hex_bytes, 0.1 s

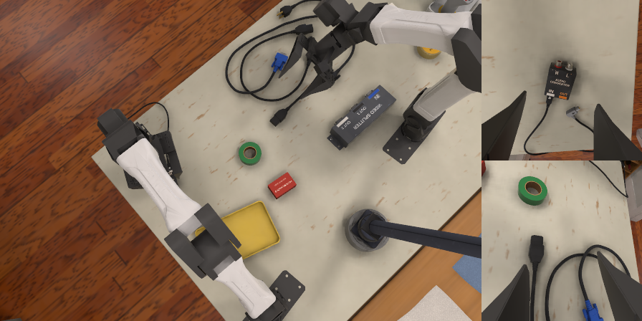R 80 947 461, -68 66 -31, -71 -50 50, 75. L -241 979 230, 1 99 11, -95 4 -30, 75. Camera 1070, -5 96 27, 100 5 0

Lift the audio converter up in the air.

800800800800800800000800800800800800800000
